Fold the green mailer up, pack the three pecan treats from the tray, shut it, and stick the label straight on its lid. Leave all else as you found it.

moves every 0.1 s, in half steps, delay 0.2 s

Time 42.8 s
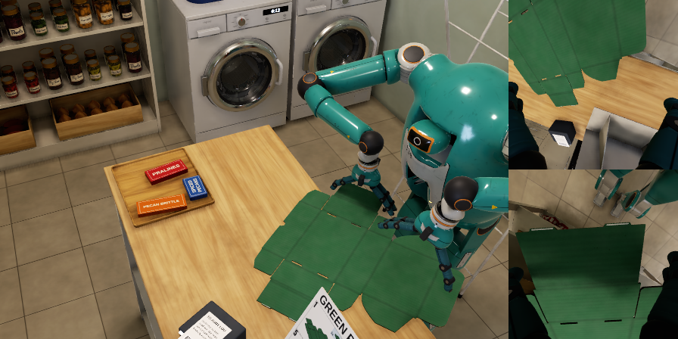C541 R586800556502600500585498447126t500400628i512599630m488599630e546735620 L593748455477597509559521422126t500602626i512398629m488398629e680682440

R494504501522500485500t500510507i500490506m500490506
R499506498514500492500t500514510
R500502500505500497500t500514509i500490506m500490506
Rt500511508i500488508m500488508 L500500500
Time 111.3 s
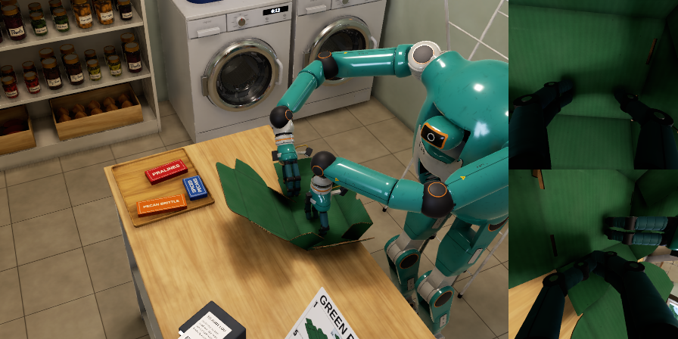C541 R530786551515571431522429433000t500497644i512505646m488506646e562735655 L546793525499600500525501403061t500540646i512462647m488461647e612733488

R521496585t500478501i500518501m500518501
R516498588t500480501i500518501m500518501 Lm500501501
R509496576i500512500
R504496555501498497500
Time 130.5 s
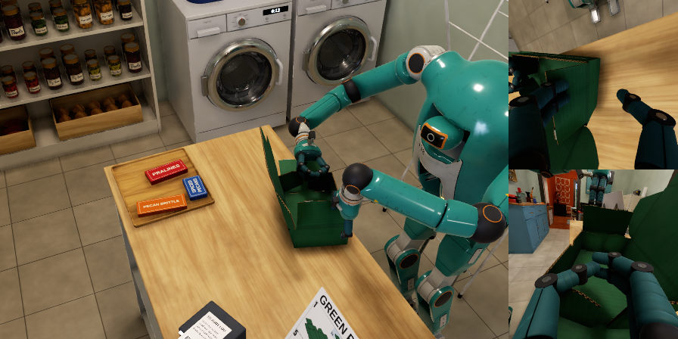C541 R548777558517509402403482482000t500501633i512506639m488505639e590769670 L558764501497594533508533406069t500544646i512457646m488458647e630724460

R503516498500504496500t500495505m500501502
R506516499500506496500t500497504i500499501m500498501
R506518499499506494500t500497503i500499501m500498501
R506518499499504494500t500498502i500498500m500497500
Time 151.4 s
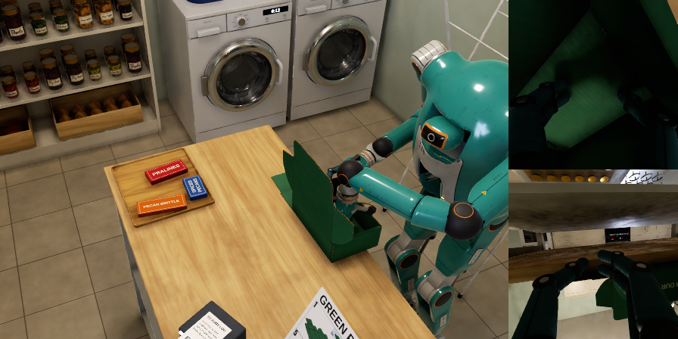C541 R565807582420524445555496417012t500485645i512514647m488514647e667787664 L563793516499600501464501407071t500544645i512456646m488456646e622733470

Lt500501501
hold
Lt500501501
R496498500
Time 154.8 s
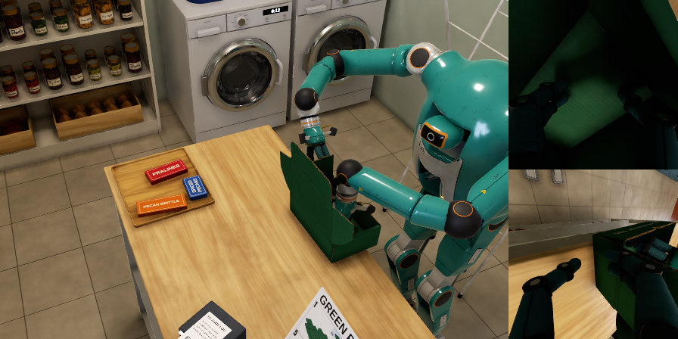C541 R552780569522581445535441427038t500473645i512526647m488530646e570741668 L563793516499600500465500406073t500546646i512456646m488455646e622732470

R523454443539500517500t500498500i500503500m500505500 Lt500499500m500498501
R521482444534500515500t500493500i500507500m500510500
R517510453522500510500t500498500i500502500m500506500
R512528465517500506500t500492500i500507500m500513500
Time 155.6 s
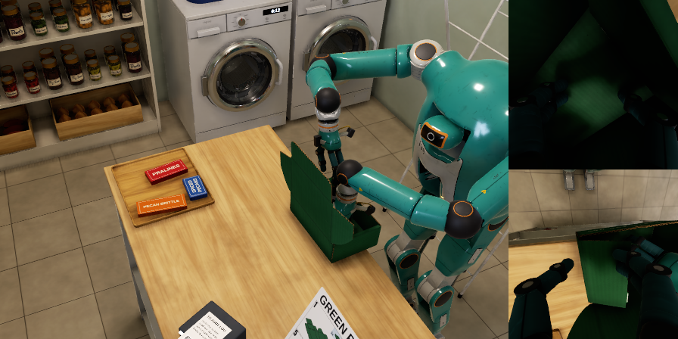C541 R558770554508598481540480411061t500462645i512537647m488543646e556729638 L563793516499600501465500406073t500545646i512456647m488454647e623733470

R497514499i500506500m500496500 Lm500501500
Ri500505500m500492500
Ri500504500
Rt500501500i500502500m500498500 Lm500501500
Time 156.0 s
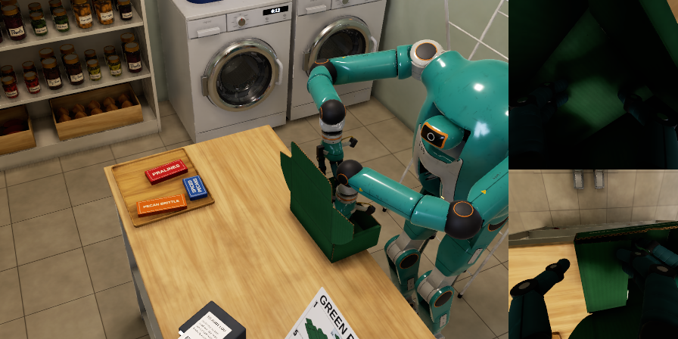C541 R558776552505599489541487410073t500456645i512542646m488551646e556730633 L563793516499600501465500406073t500545646i512456647m488455647e623733470

R494502497503498501500t500502500i500499500m500499500
R485504495504496502500t500506500i500495500m500496500 Lm500502500
R486508492505496501500t500513499i500489500m500490500
R493512492506498503500t500522496i500481498m500483499
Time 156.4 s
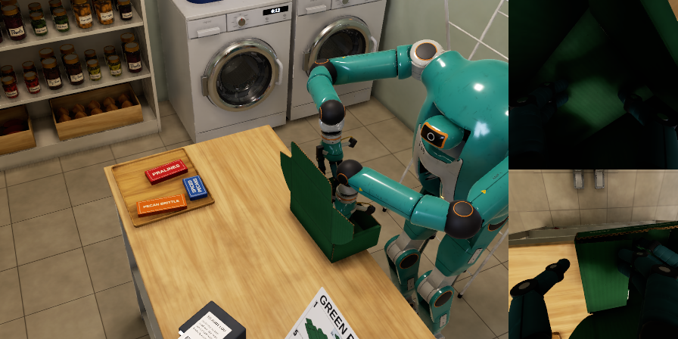C541 R558776552505599489542488410070t500457645i512544646m488545646e556730633 L563793516499600501465500406073t500546645i512456646m488455647e622733470

R500516496506498503500t500521495i500481497m500482498
R499522498t500495502i500500501m500499501 Lm500503500
R499528498500500500500t500490502i500507502 Lt500498500
R500530500t500492503i500507503m500504502
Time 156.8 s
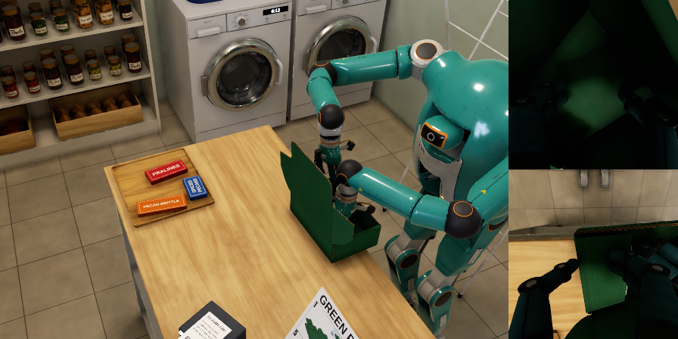C541 R556778552503600494544493410040t500472643i512528645m488531645e556730630 L563793516499600501465500406073t500546646i512456646m488455646e622733470

R498524504t500498501i500503501m500502501 Li500497501m500503501
R494522506t500501500i500499500m500501500
R494522506t500506500i500494500m500500499
R495522507t500504499i500497499m500497499
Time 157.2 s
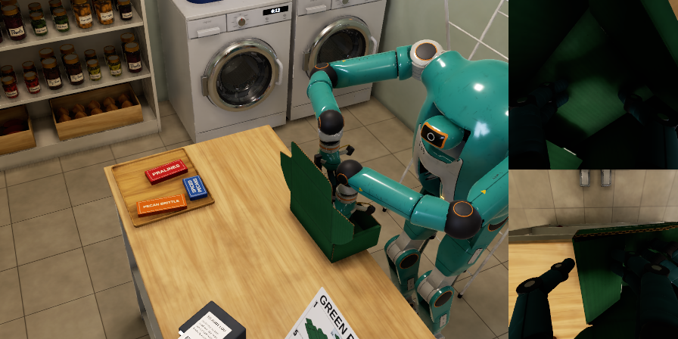C541 R556782552503600493544493410053t500464646i512534647m488534647e556732631 L563793516499600501465500406073t500546645i512456646m488455646e622733470

R495520507t500506498i500495499m500495499 Lt500498500
R493518508t500506499i500495499m500493500 Lm500504500
R493516508t500504499
R493514511t500503500i500496500m500495500
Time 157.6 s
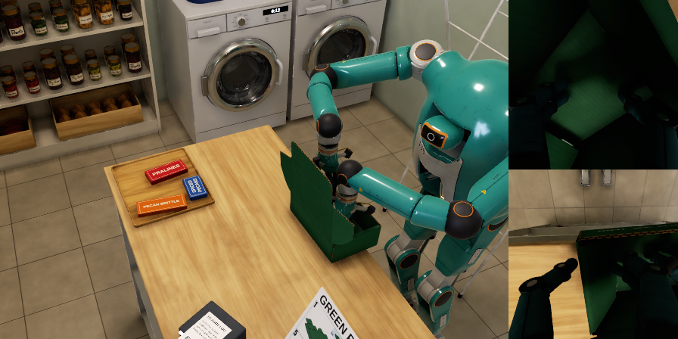C541 R556786553503600493544492410045t500469645i512531646m488532646e557734632 L563793516499600501465501406073t500546645i512456646m488455647e623733470

R493516511505500501500t500503500i500496500m500495500 Lt500497501
R493520511512500505500t500503500i500496500
R493516508513500506500t500504499i500495499m500495499
Rt500504499i500494499m500494499 Lm500504501
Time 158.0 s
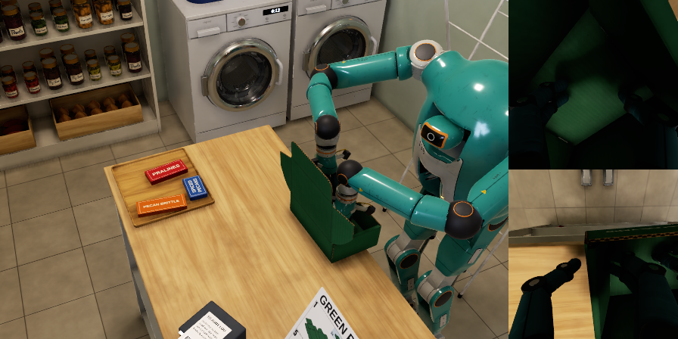C541 R555789555503600494544494410036t500474645i512527646m488527646e557735633 L563793516499600501465501406073t500546645i512456646m488455646e623733470

Rt500504499i500493499m500493499
R493510508t500504499m500493499
Ri500492499m500492499
Rt500503499m500491499 Lm500504500
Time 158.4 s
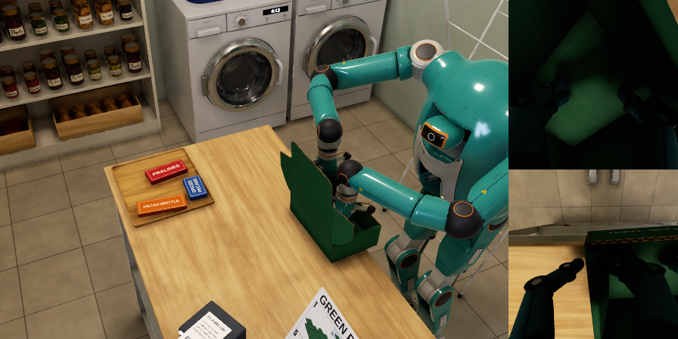C541 R555790555500600499544499410031t500479644i512527646m488527646e557735631 L563793516499600501465500406072t500545646i512456647m488456647e622732470

Rt500503499i500491498 Lt500497500
Rt500503499i500491498m500490498 Li500498501
Rt500503499i500490498
R493510508t500503499m500490498
Rt500503499i500490498m500490498
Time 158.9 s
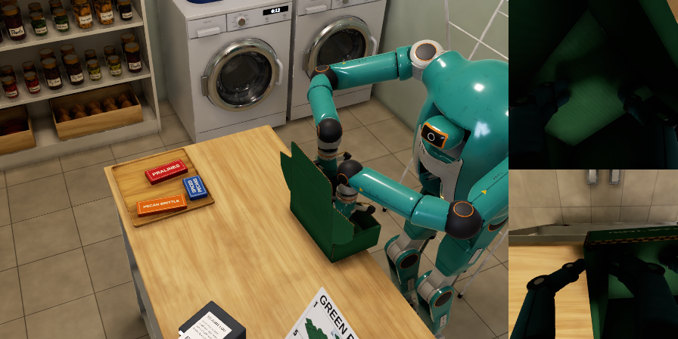C541 R555790555500600499544499410024t500483642i512525645m488525646e557735631 L563793516499600501465500406072t500545646i512456647m488456647e622733470

Rt500503499m500490498
Rt500503499i500490498m500489498
Rt500503499i500489498
R494506510499502498500t500504498m500488497
R493504511495502496500t500505498i500488497
R493502511493500495500i500488497m500487497
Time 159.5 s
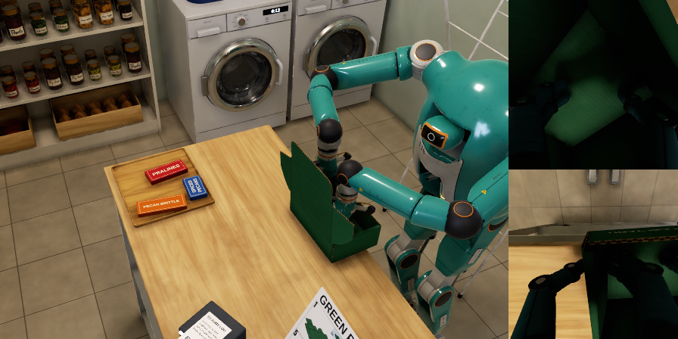C541 R555790555500600499544499410021t500486641i512524645m488524646e557735631 L563793516499600501465500406072t500545646i512456647m488456647e622733470

R493500511490500494500t500506497i500487496m500487496
R493498511488502495500t500510496i500482495m500482495
R492496509488502495500i500481495m500481495
R492492509490500494500t500511496m500481494
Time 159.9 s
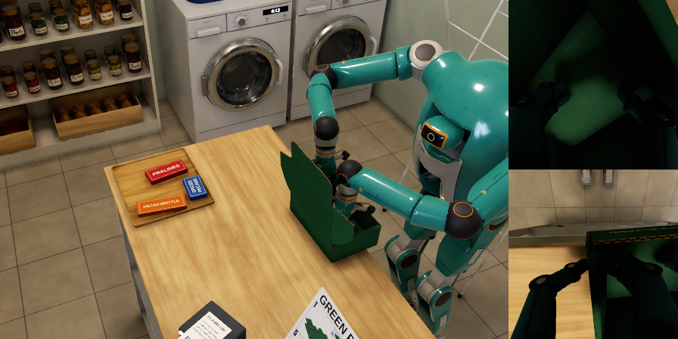C541 R555790556504600492544491411020t500487641i512523646m488524646e558736635 L563793516499600501465500406072t500545645i512455647m488456647e622733470

R492492507488500495500t500512495i500480493m500480493 Li500500501
R494490506488500495500t500513494i500481493m500481493 Lt500499500
R495490503488500495500t500514494i500482493m500482493 Li500501501m500503500
Rt500514494i500486495m500486495 Lm500502500
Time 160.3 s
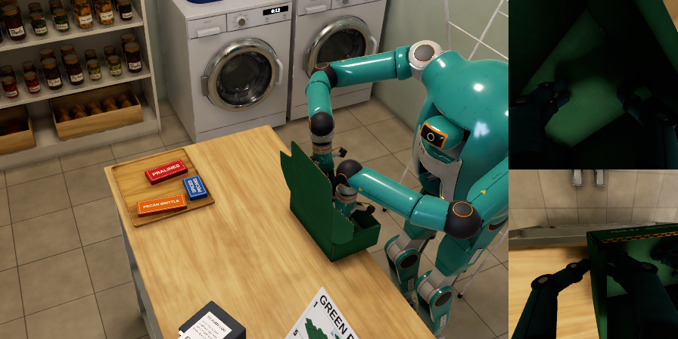C541 R554790557508598484543482412010t500490641i512517646m488518646e559737641 L562793517499600501465500406071t500544645i512454647m488457647e622733470

Rt500515493 Lm500501500
Ri500485494m500485494 Lt500500501
Rt500516492i500484493m500484493 Li500502502
Lm500500501
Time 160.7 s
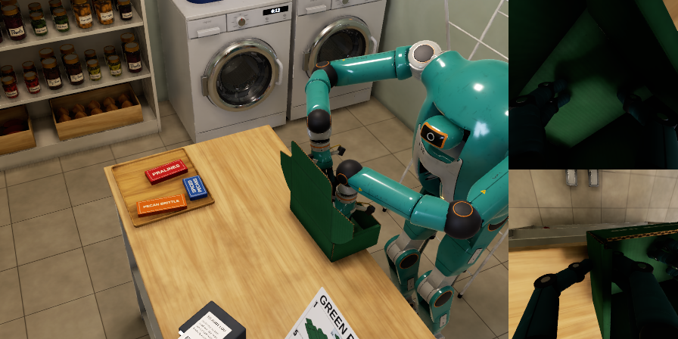C541 R554789557510597479543477413004t500492641i512513645m488513645e559738643 L562793517499600501464501407071t500544645i512454647m488457646e622733470

R497496499499500498500 L505516497497498499500i500502501
L501504495497494499500t500501500i500502501m500499500
L500486496i500502501m500498500
L501466497497498499500t500499500i500501501m500501500
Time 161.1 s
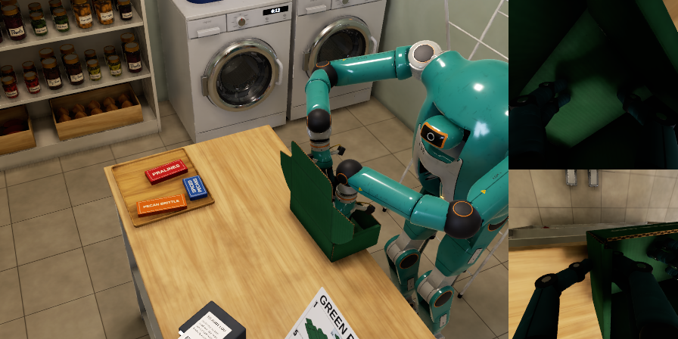C541 R554789557510597479543476413003t500492642i512513645m488513645e559738643 L563793517499600501465501406070t500544646i512455647m488458647e622732470

L500454500t500496500i500504499m500505500
R501504502 L500454500500500500500
L498452501504496500500t500496500m500505500e498472492
L496444500512490500500t500495500i500505500m500505500
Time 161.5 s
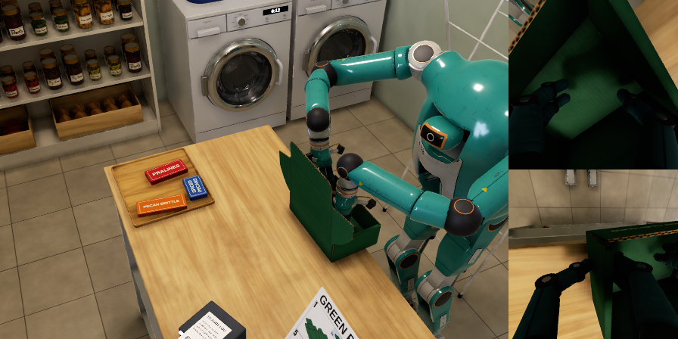C541 R553788557510597478543476413003t500492642i512513645m488513645e559737643 L562786516500600500467500405069t500544646i512457648m488458647e622729470

L493450500523480500500i500505500m500505500
L488466503535468501500t500495500i500505500m500505500
L487482501542460501500t500495500i500505500m500505500
Ri500483493m500483493 L485486502542460501500t500495500i500505500m500505500
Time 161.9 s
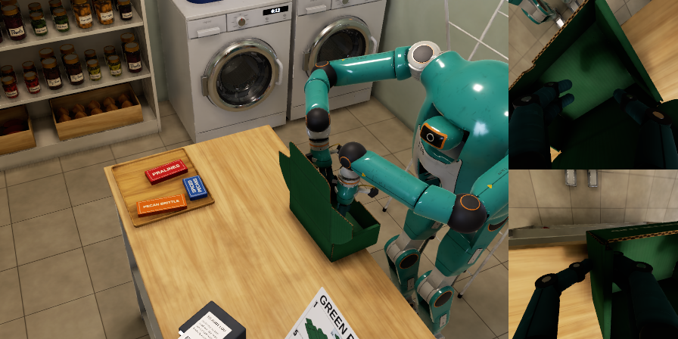C541 R553788557511597478543476413003t500492642i512513645m488513645e559738644 L561775516498600509475508404057t500538646i512462647m488464647e623724467

L486484504543460503500t500494500i500505500m500506500
L487484505543460503500t500494500i500505500m500506500
L488484503545460502500t500494500i500506500m500506500
L486484504545460502500t500494500i500506500m500506500
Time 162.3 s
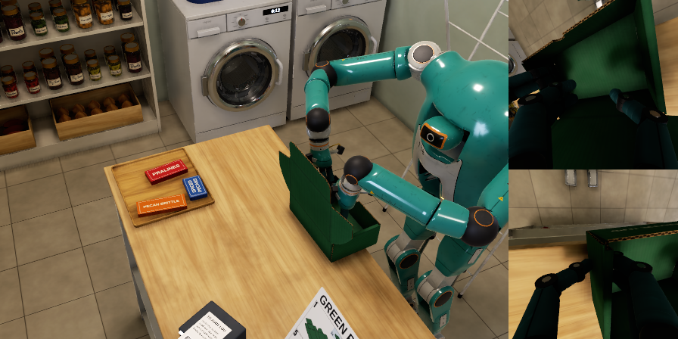C541 R553788557511597478543476413003t500492642i512512646m488513646e559738644 L558769518488590542507543410044t500531646i512469647m488471647e632732460

L489488504538466501500t500494500i500506500m500506500
L490492503529474502500t500494500i500506500m500506500
L486496512517484502500t500494500i500506500m500506500
L479502528507494500500t500494500i500506500m500506500e486502512
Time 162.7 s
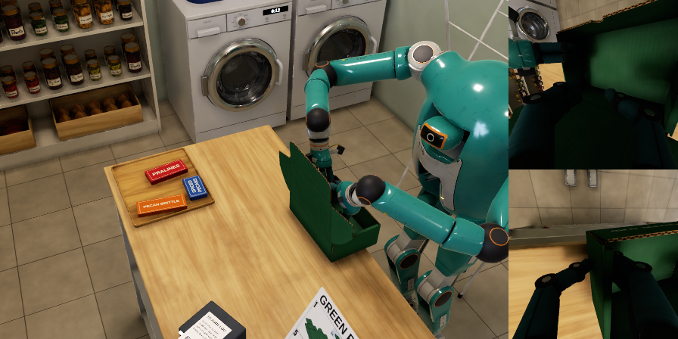C541 R554788557511597478543476413003t500492642i512512646m488513646e559738644 L555766519474576560526565429031t500525646i512475647m488477647e638739457

L467508551t500494500i500506500m500506500
L455514570t500494500i500506500m500506500
L449518580t500494500i500506500m500506500
L448518583t500494500i500506500m500506500
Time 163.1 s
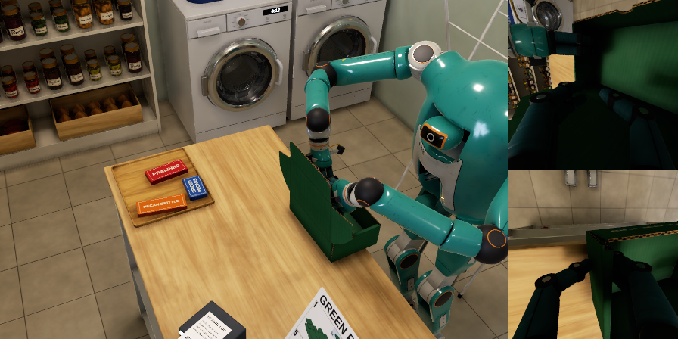C541 R554788557511597478543476413003t500492642i512512646m488513646e559738644 L550765525469570564531571437017t500517646i512482647m488484647e636740459

L459522570t500494500i500506500m500506500
L472524548t500494500i500506500m500506500
R500502500503500501500 L487526526t500495499i500506499m500505499
R502504499506500503500 L494528510t500498499i500502499m500502499
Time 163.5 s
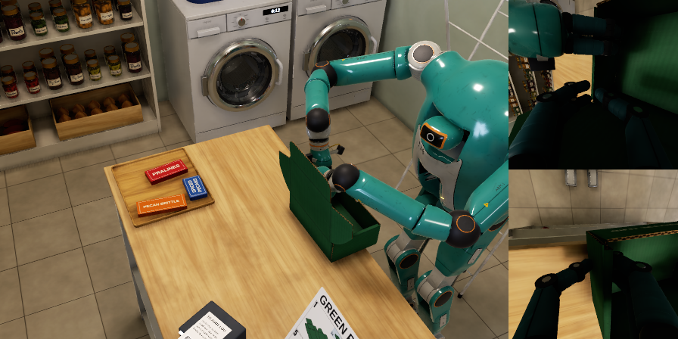C541 R553788557511597478543476413003t500492642i512512646m488513646e559738643 L539770542469571564531571436003t500510646i512488647m488491647e624742472

R501504497509500504500 L500526500t500492496i500506497m500507497
R501504497510500506500 L502524496t500484492i500512495m500513494
R502504499507500505500 L504522495t500480488i500516492m500517491
R502504499506500503500m500484493 L502526492t500488494i500509496m500512495
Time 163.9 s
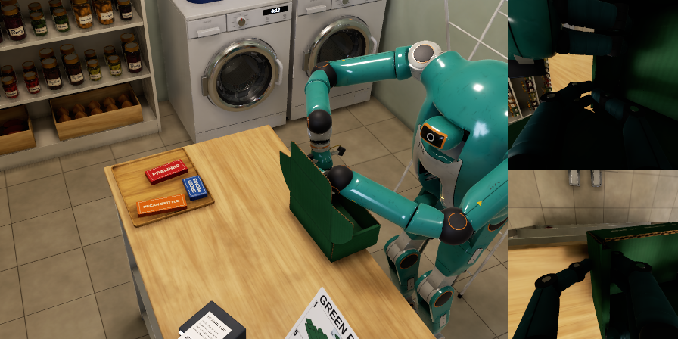C541 R553789557509598482543480412003t500492642i512512646m488513646e559737641 L537775546469571564531571436000t500505645i512494646m488495646e623744476

Rt500508496i500492497m500492497 L502528492t500495497i500505498m500509497
Rt500499500i500501500m500500501 Lt500499500i500503499m500506498
Rt500498500i500502500m500502500 Lt500501500i500503499m500506498
Rt500498500i500503500m500503500 L501524497
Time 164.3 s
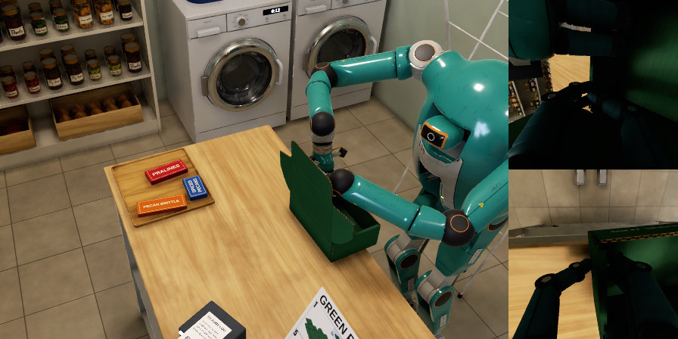C541 R554789557506599487544486411004t500492642i512512646m488513646e558737639 L538776545468569565529572437000t500500643i512494646m488493647e624745475

Rt500497500i500504500m500504499
Rt500493501i500505500m500505500 Lt500499500m500509497
Rt500490503i500505501
Rm500504501
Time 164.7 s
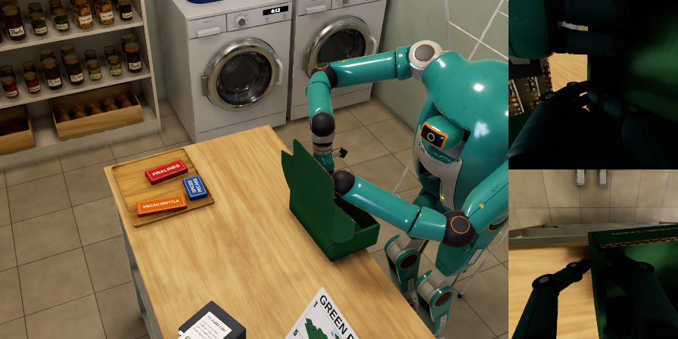C541 R554790557506599487544486411010t500488642i512515646m488516646e558737639 L538776545468569565529572438000t500501643i512491647m488491648e624746475

hold
hold
Ri500501500 L501524497
L501528495
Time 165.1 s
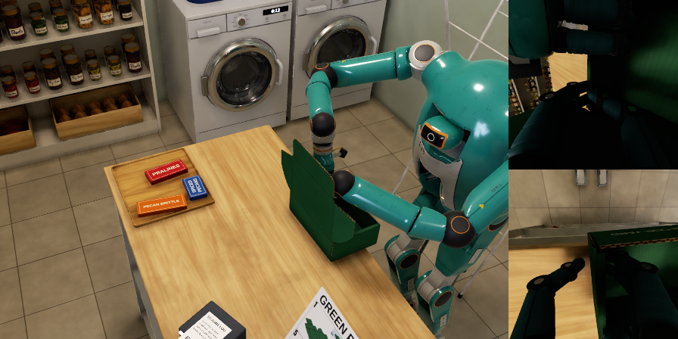C541 R554790557506599487544486411024t500479645i512520647m488521647e558737639 L538776545468569565529572437000t500501643i512491647m488491648e624746475

L501532495
L501534495
L501532495
L501532495
L501526497
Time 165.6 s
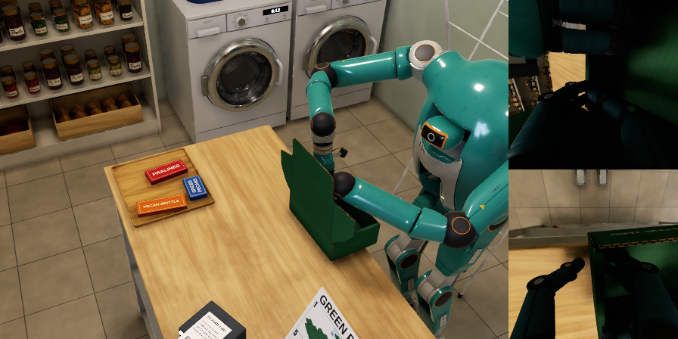C541 R554790557506599487544486411025t500479645i512521647m488521647e558737639 L538777544467568565529573438000t500501643i512488647m488488649e625746475

Ri500499500m500499500 L500518500
Rt500504501i500495500m500495500 L498506504
L497492506
Rt500505500i500495500m500495500 L498480504e490476499
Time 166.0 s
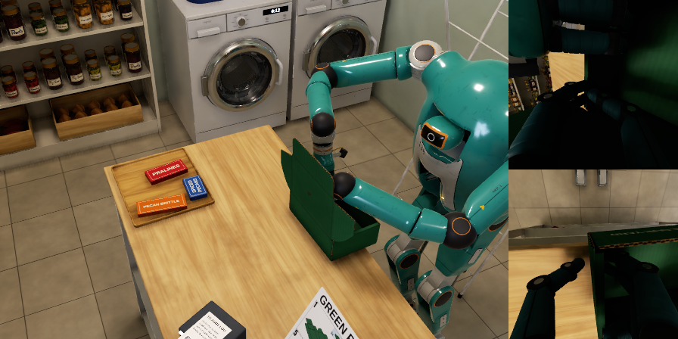C541 R554790557506599487544486411025t500479645i512521647m488521647e558737639 L538777544468569565529573438000t500501643i512488648m488488649e625747475

Rt500506500i500495500m500495500 L501470497t500502500i500503499m500506498
R500500500t500506500i500495500m500495500 L513468483t500501500
Rt500505500i500495500m500494500 L526476469
Rt500506500i500494500m500494500 L541474451
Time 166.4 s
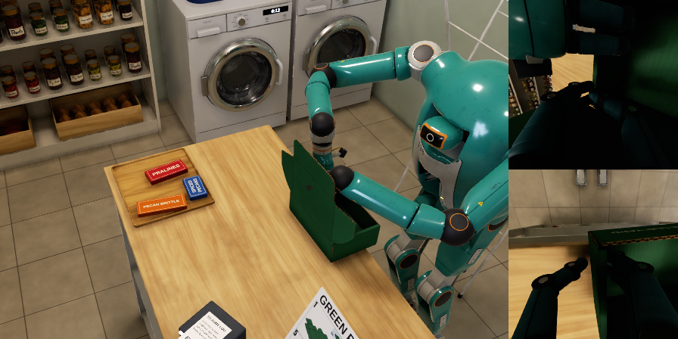C541 R554789557506599487544486411012t500485646i512514647m488514647e558737639 L538772544469571564530571436000t500503644i512493646m488495647e624742473

Rt500502499i500498499m500498499 L557468435
Rt500512494i500492496m500491496 L569462428495500499500t500504501i500497500m500498500
Rt500521488i500485492m500484492 L573458430485500497500t500520503i500482502m500483502
Rt500526485i500481490m500480490 L574456432477498497500t500530503i500473502m500471501
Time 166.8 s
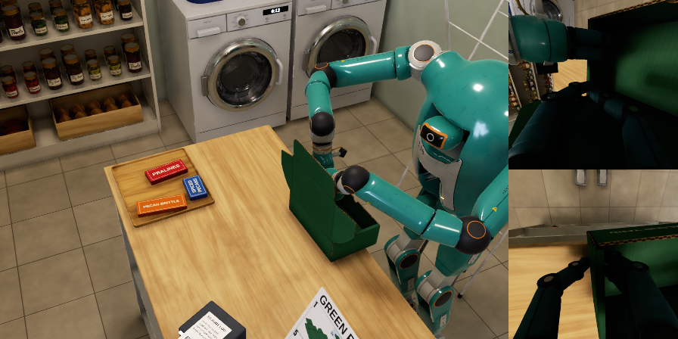C541 R554789557506599487544486411006t500488646i512511647m488512648e558737639 L547766534468571563531571436000t500503644i512494646m488495647e631741464

Rt500524486i500481491 L575456434473498497500t500533501i500468500m500468500e551438448
Rt500524486 L575454434470500496500t500524499m500476499
L575454434470500496500m500486498
L565462444475500496500m500494499
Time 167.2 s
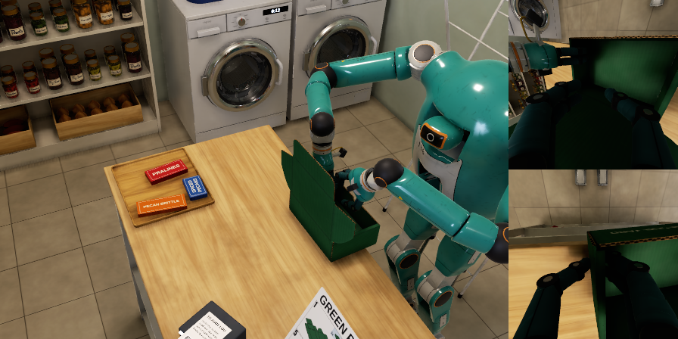C541 R554790557506599487544486411003t500490645i512510646m488511646e558737639 L563757519468580551533560427043t500531647i512470648m488471648e643731451

L550472458479500496500
L529482474487500498500
L510492490495500499500
hold
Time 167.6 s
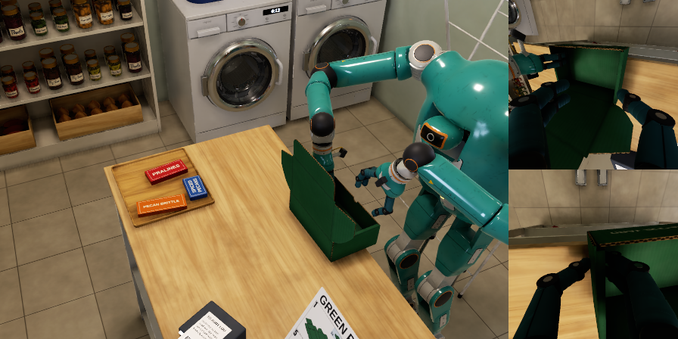C541 R554790557506599487544486411003t500490645i512510646m488511646e558737639 L578748507470589534534544417069t500544646i512457647m488458647e653720445

hold
hold
hold
R502502499
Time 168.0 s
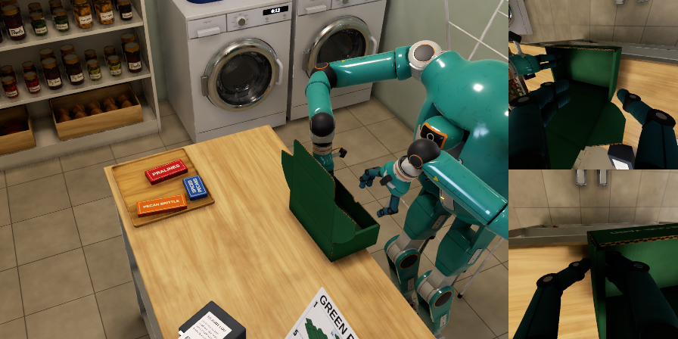C541 R554790557506599487544486411003t500490645i512510646m488511646e558737639 L579747505470590532534542416069t500544646i512457647m488458647e654719444

R503502501 L500502500
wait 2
R500500500 L502498499
R500492500 L510482490496500498500
R500480500 L520460479490500494500
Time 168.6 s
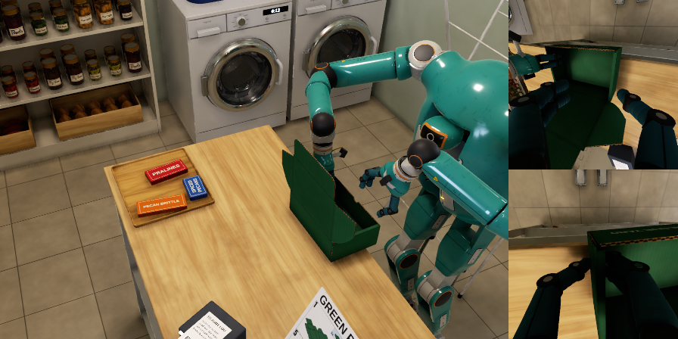C541 R554790557506599487544486411003t500490645i512510646m488511646e558737639 L579747505470590532534542416069t500544646i512457647m488458647e654719444

R500464500e493474500 L534434467483500494500
R501452502500502500500 L547420457478502490500
R501440502500504500500 L557422451472508488500
R503434501500504500500t500523487m500479489 L563434450468516488500
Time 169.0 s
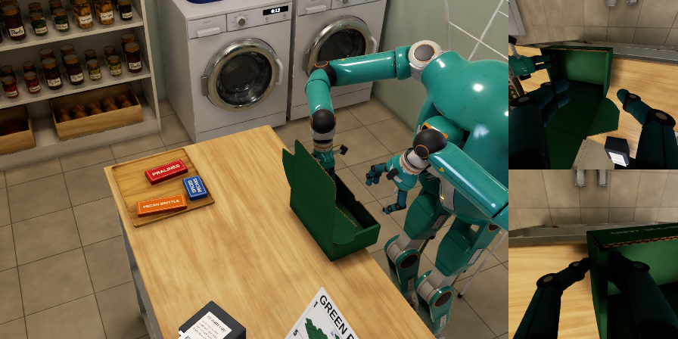C541 R554786557506599487544486411003t500490645i512511646m488511646e557734639 L583739501473593526536534413069t500544646i512457647m488458647e655712444

R501442502 L557456455469520490500e531442498
R501460502500502500500i500479490 L544476468477518492500e531452498
R500478500 L525488483488510495500
Rt500522489 L506498494496504498500
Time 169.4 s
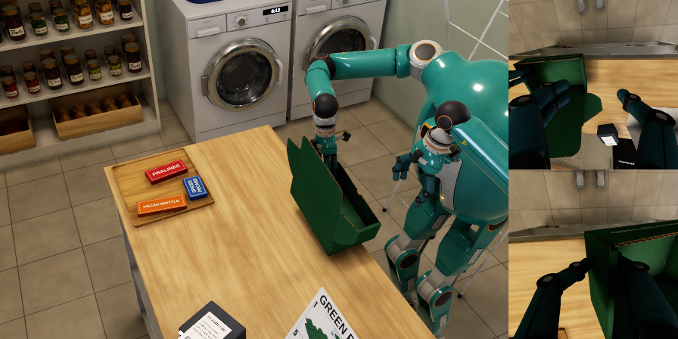C541 R554773557506599488542486410003t500491644i512511647m488512647e556727639 L596725490481598507528512405070t500544646i512457647m488458647e660699443

hold
L500500500
R501500502496500498500
R499496503487500494500
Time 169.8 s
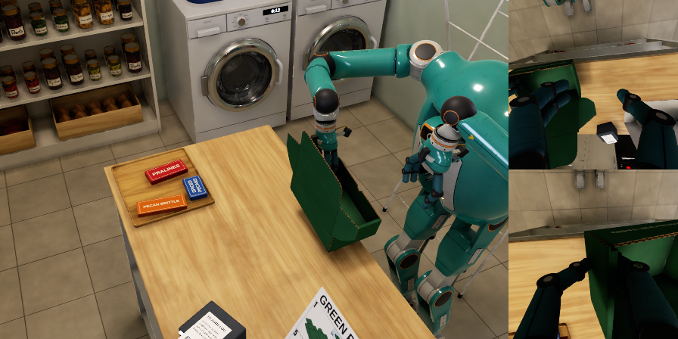C541 R554770557505599488541487410003t500491644i512511647m488512647e556726638 L599724488484599502524506403070t500544646i512457647m488458647e662696443

R498494504476500491500
R498492504472500488500
R499492505473500490500
R498494504483500494500
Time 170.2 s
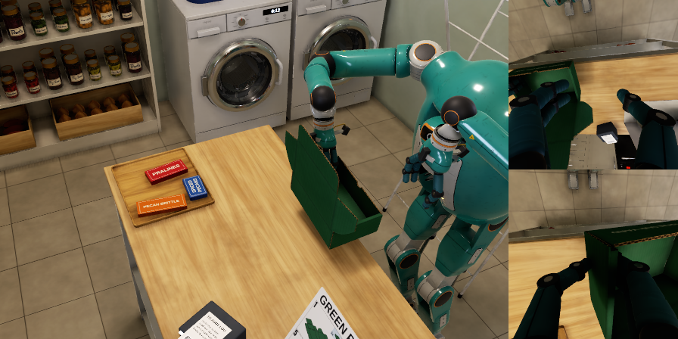C541 R554769557510597479540477411003t500491644i512511647m488512647e557728643 L600723488484599502524506403070t500544646i512457647m488458647e662696443

L500500500
hold
hold
hold
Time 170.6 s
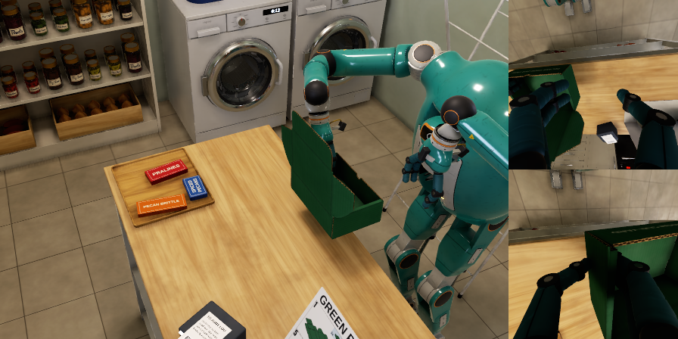C541 R554768558515593467538464415003t500491644i512512647m488512647e559730649 L600723488484599502524506403070t500544646i512457647m488458647e662696443

B500498501
B499497502
Rt500521489i500478489m500477488 B498495504
B498493505
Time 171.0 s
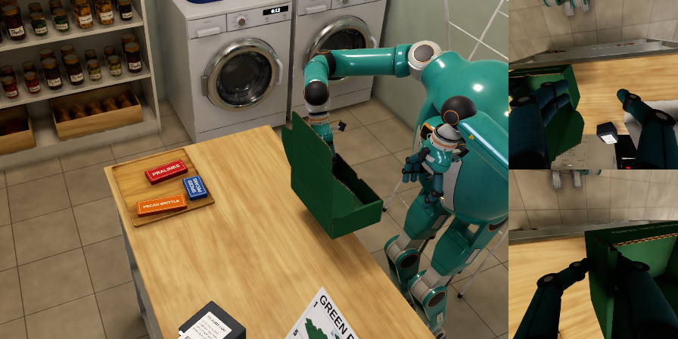C541 R554768558515593467539464415003t500491644i512512647m488512647e558730649 L600724488484599502524506403070t500544646i512457647m488458647e662696443

B498492506
B497490506
B496488508
B496487509
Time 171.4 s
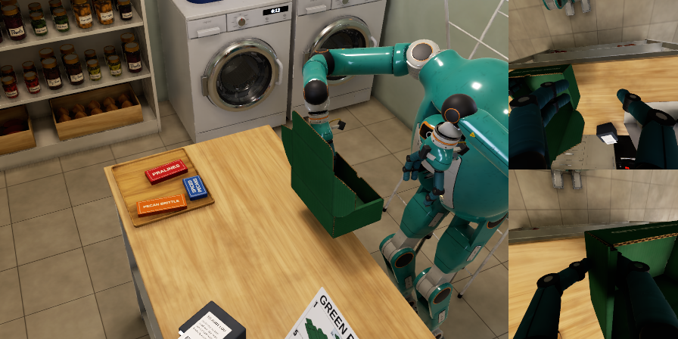C541 R554768559515593467540464416003t500491644i512511647m488512647e557730650 L601723490484599502525506403070t500544646i512457647m488458647e664696446

B495485510
B495484511
B495482513
B494481514
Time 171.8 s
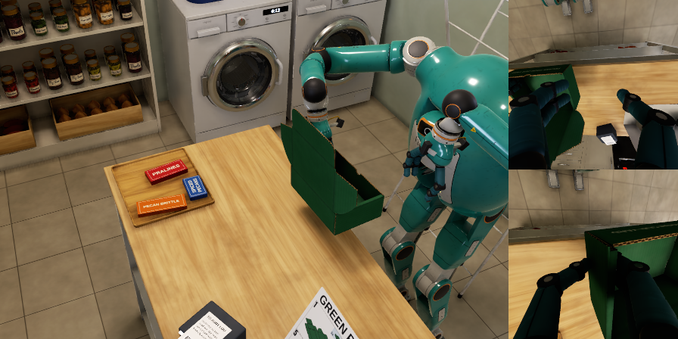C541 R554768562516593468542464417003t500491644i512511647m488512647e554730654 L602723494484599502528506404070t500544646i512457647m488458647e667696452

B494479514
B493478515
B493476516
B493475517
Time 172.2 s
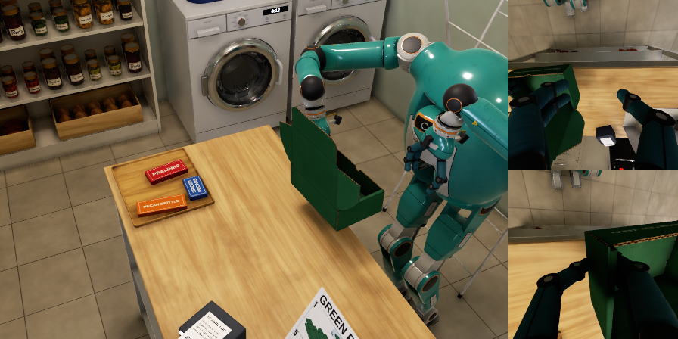C541 R553768566517593469545464418003t500491644i512511647m488512647e550730658 L604724500483599501532506405070t500544646i512457647m488458647e670696461

B492473518
B492472519
B492472520
B491470521
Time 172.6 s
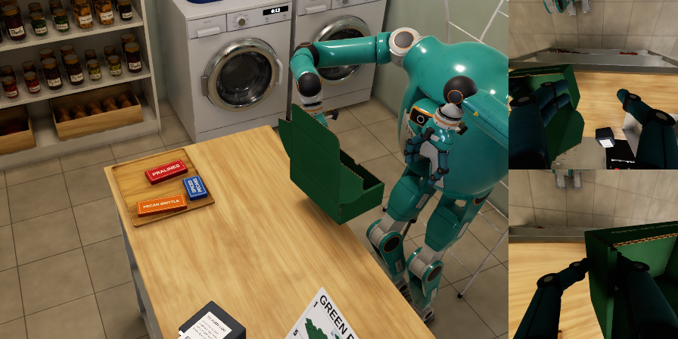C541 R552768572519593470550464421003t500491644i512511647m488512647e544730663 L607724508483599500537506407070t500544646i512457647m488458647e675696473

B491469522
Rt500520490i500478488m500477487 B491468522
B490467523
B490466524
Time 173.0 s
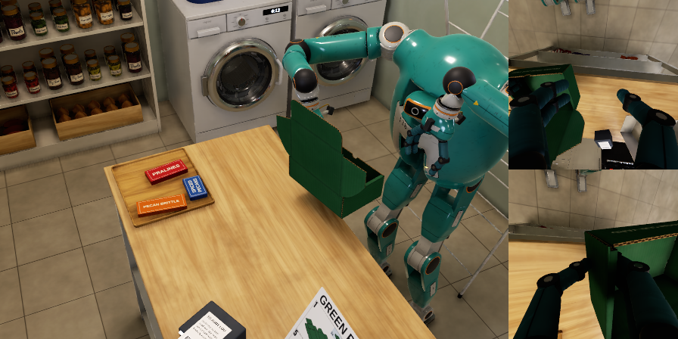C541 R550768578521593471555464424003t500491644i512511647m488512647e537730668 L609724518483599499543506410070t500544646i512457647m488458647e679696487

B490464524
B489463525
B489463525
B489463526
